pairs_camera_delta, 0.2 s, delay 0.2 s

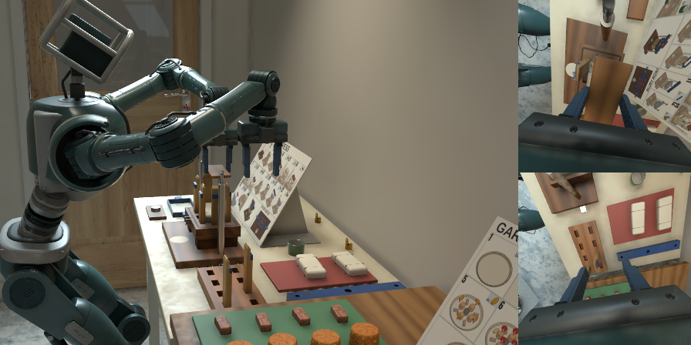R 6 -3 1407, -2 97 25, 96 -5 27, 61. L -123 -11 1724, -3 97 26, 97 -4 26, 55. Base. Camera 658, 3 -97 -26

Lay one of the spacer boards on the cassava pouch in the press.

R: position x=+0 y=+0 z=+0 | L: position x=-14 y=+5 z=-21 rotation rx=-0.4 ry=+0.1 rz=+0.2 grip=-8
